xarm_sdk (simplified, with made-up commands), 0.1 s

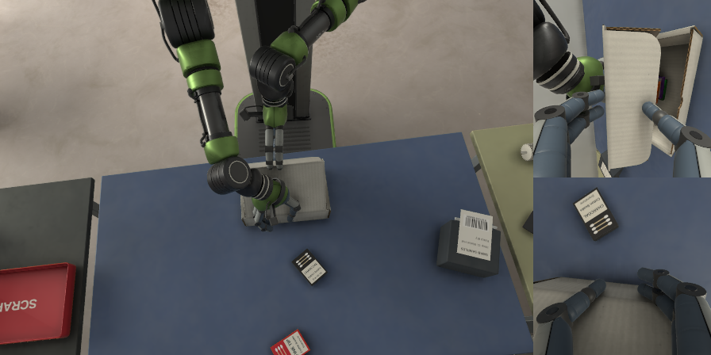R 610 -17 74, 29 13 -95, 23 -97 -6, 41, tips 0 -30 146, 12 28 146, -12 27 147. L 482 -15 181, 73 -5 -68, -68 5 -74, 49, tips 0 35 146, 12 -31 146, -12 -31 147. Base. Camera 868 18 1016, -37 -6 -92, 2 100 -8
right.set_servo_cartesian([609.7, -16.5, 73.9, -176.5, -18.0, 12.3])
right.set_gripper_position(273)
right.move_thumb(0.0, -29.9, 145.6)
right.move_index(11.5, 28.0, 146.4)
right.move_middle(-11.5, 27.4, 146.5)
left.set_servo_cartesian([481.8, -14.9, 180.8, -132.6, 0.1, -94.0])
left.set_gripper_position(329)
left.move_thumb(0.0, 35.0, 145.6)
left.move_index(11.5, -31.1, 146.4)
left.move_middle(-11.5, -30.8, 146.6)
base.move(0.0, 0.0, 0.0)

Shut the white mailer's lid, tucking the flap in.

right.set_servo_cartesian([608.1, -17.0, 72.1, -176.6, -18.0, 12.5])
right.set_gripper_position(279)
right.move_thumb(0.0, -30.4, 145.2)
right.move_index(11.5, 28.1, 146.3)
right.move_middle(-11.5, 27.8, 146.4)
left.set_servo_cartesian([479.9, -17.2, 148.9, -141.1, -0.1, -94.1])
left.set_gripper_position(304)
left.move_thumb(0.0, 31.5, 145.7)
left.move_index(11.5, -31.4, 146.3)
left.move_middle(-11.5, -30.5, 146.6)
base.move(-0.1, -0.1, 0.0)
